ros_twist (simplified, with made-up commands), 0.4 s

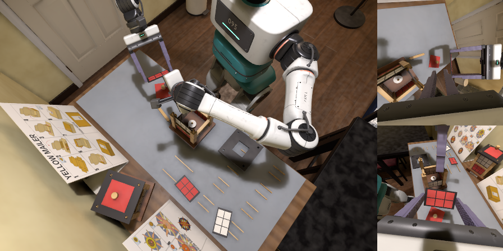R 448 -66 220, 7 63 -77, 98 -17 -5, 99. L 452 37 252, -7 -63 -78, -4 -77 63, 24. Base. Camera 601 396 894, -18 -29 -94, -83 56 -1

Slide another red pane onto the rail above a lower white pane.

right_twist: {linear: {x: 0.000, y: 0.079, z: 0.011}, angular: {x: 0.16, y: -0.12, z: 0.11}}
right_gripper: {position: 0.090}
left_twist: {linear: {x: 0.003, y: -0.037, z: 0.010}, angular: {x: -0.21, y: -0.03, z: -0.07}}
left_gripper: {position: 0.028}
cmd_vel: {linear: {x: 0.000, y: 0.000}, angular: {z: 0.000}}
